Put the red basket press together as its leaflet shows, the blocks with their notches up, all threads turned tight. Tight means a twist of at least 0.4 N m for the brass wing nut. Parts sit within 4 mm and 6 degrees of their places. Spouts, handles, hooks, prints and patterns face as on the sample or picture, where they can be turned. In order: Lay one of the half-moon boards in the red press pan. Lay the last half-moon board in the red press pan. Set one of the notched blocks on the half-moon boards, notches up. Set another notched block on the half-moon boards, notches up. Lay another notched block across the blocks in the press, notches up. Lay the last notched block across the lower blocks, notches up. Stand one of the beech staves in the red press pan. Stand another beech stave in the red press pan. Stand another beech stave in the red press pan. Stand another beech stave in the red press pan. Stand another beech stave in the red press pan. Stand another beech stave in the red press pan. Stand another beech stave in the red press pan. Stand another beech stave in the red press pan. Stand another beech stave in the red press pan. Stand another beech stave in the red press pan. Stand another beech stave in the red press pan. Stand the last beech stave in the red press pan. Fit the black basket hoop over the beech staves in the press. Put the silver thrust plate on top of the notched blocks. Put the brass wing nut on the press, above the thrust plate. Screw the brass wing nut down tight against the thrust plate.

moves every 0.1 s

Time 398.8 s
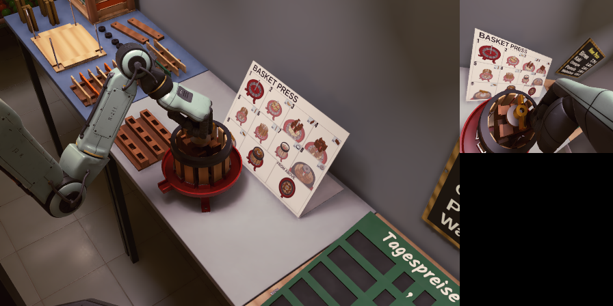C546 R478721481500600501599500489000t528553597i523558649m508552590r486548580e403720432

R494511504
R489507509
R488504520
R491502530
R504501533i500498499
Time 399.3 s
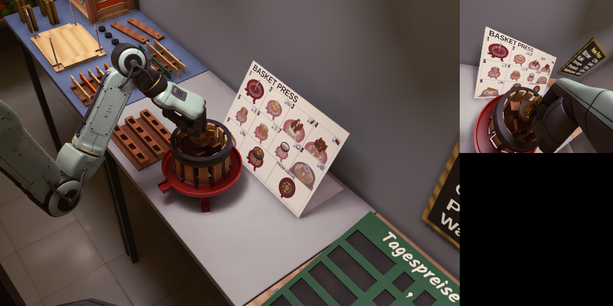C546 R474725489500600500599500488000t528553597i523559649m508552590r486548580e401720434

R518501529
R529501516
R534501501
R530500484
R520500471
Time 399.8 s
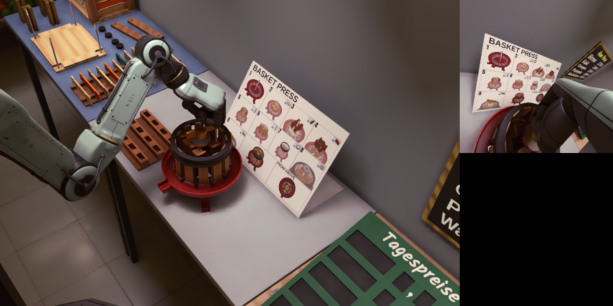C546 R488725494499600500599501489000t528552597i524555648m508552590r486548580e410717441

R504500466i499503501
R489500468
R476500477i499503501
R468500490i499502501
R467500507
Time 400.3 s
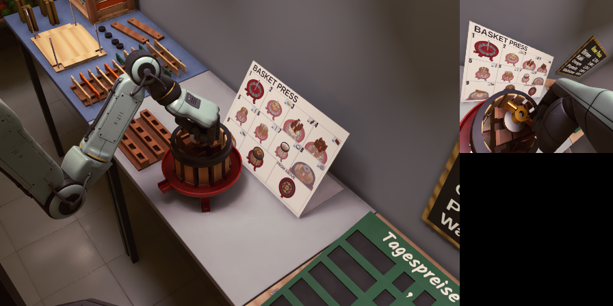C546 R481725480500600501599500489000t528552597i523560650m508552590r486548580e402720431

R473500521
R487501531i500499500
R502501535
R517501530i500498499
R529501519i500498499
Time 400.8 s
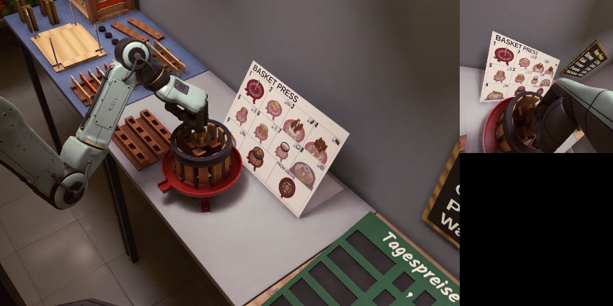C546 R477725495500600500599500489000t528553597i523557649m508552590r486548580e404718439

R534500502
R532500487
R521500474
R508500466
R491500467i499503501
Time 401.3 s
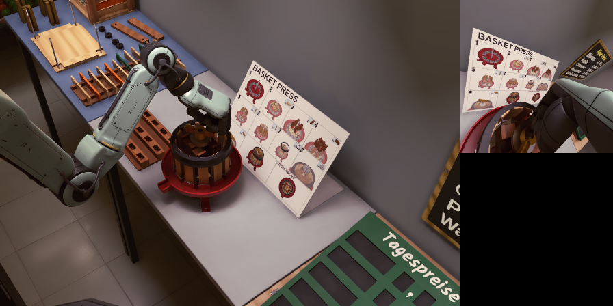C546 R490726487499600500599501489000t528552597i523555648m508552590r486548580e409718437

R477500474
R469500488i499503501
R466501503
R473501519
R484501530
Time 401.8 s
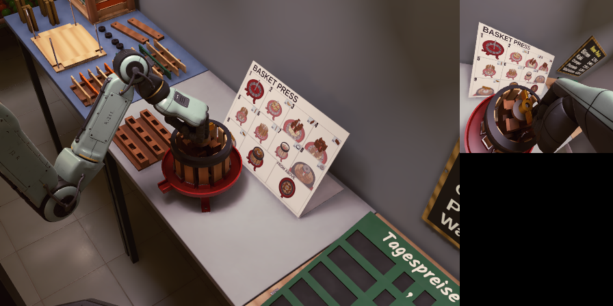C546 R475726484500600500599500489000t528553597i523561650m508552590r486548580e400721431

R500500534i500498499
R514501532i500497499
R527501521i500498499
R534501507i500498499
R532500489
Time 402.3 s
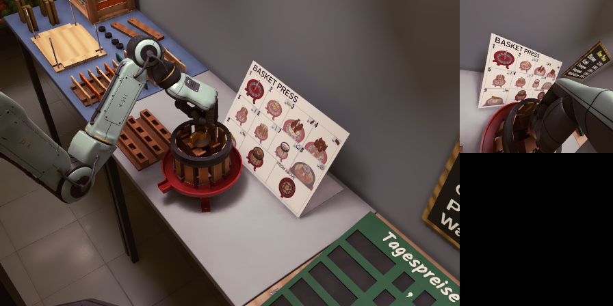C546 R483726497499600500599501489000t528553597i524554647m508552590r486548580e408717441

R525500475
R509500467
R494500466
R480500474
R469501485i499502501
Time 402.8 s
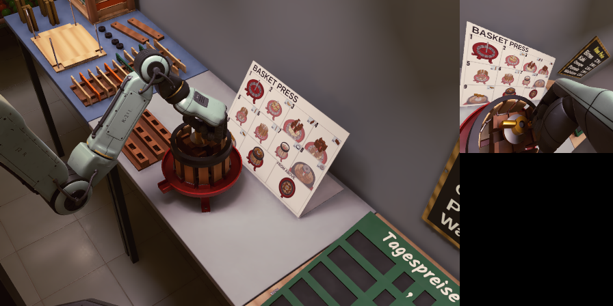C546 R486726482500600501599500489000t528553597i523556648m508552590r486548580e405720433

R467501501i499502501
R470501516
R482501528i500499500
R496501534
R513500532i500498499
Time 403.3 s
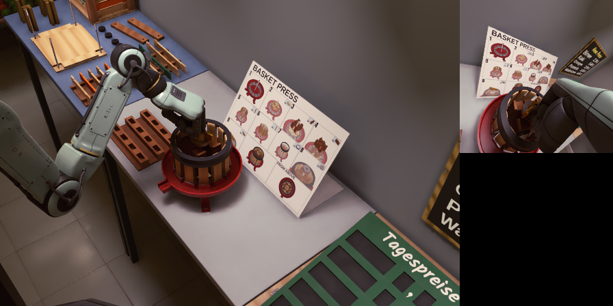C546 R474726490500600500599500489000t528553597i523558649m508552590r486548580e401720435

R526500524i500499500
R533500509
R533501492i500502501
R525500477
R513500468i499503501
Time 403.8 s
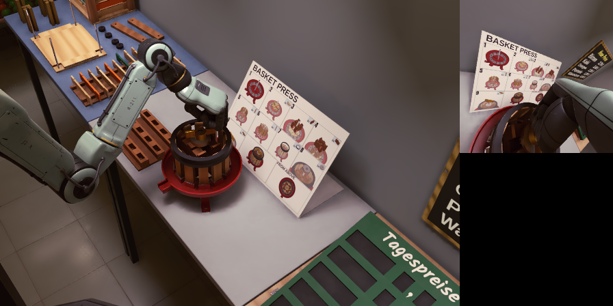C546 R489726492499600500599501489000t528552597i524557649m508552590r486548580e409717439

R497500467
R482500471
R471501483
R466501498
R470500515
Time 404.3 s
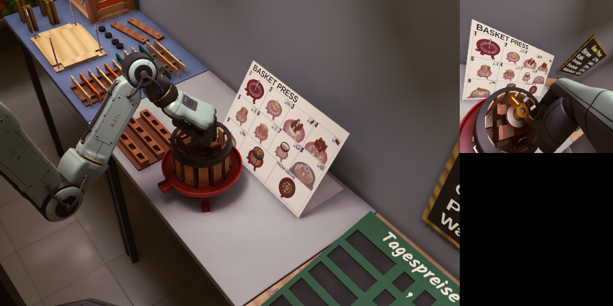C546 R479727481500600501599500489000t528553597i523560650m508552589r486548580e400721430

R479500527i500497499
R494501533
R509501533i500496499
R523501524i500498499
R532500511
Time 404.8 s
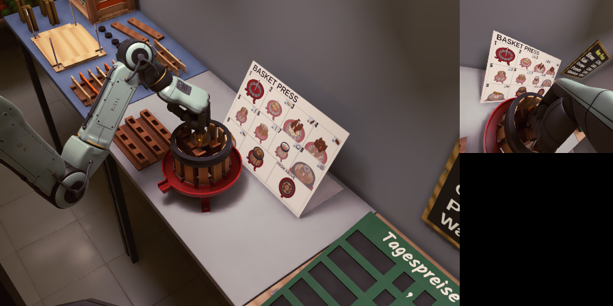C546 R478727496500600500599500489000t528552597i523556648m508552589r486548580e404718439

R527500501
R517500495
R510500493
R507500493i499502501
R506500493
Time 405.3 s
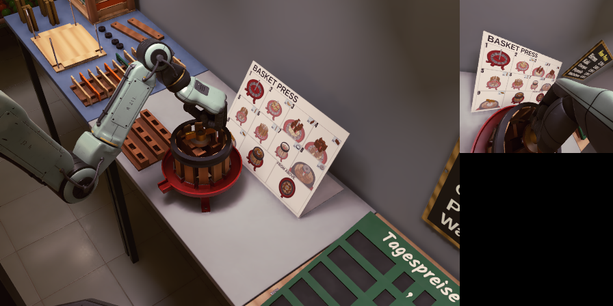C546 R487727494499600500599501489000t528552597i524555648m508552590r486548580e409717440

R505500493i499503501
Ri499504501
R501500498
hold
Ri499504501
